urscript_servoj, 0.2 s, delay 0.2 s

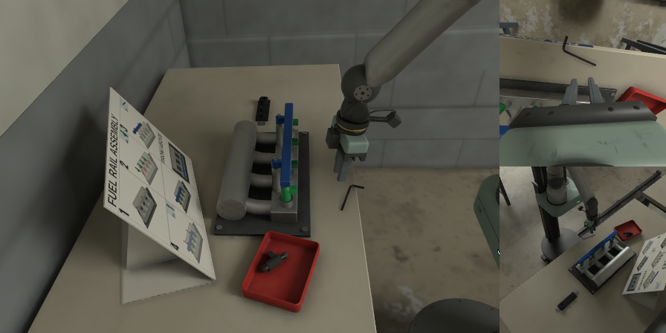R joints 27 16 22 125 -7 33 -13, 457 -48 90, 12 2 -99, -21 98 -1, 20. Torso joints 516. Camera 542 707 729, 12 -77 -63, -99 -10 -8
servoj([0.4726, 0.2750, 0.3781, 2.1890, -0.1220, 0.5795, -0.2238])
rq_move(209)
set_torso([0.516])

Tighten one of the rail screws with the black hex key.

servoj([0.5664, 0.3705, 0.5046, 2.1880, -0.2884, 0.6165, -0.8623])
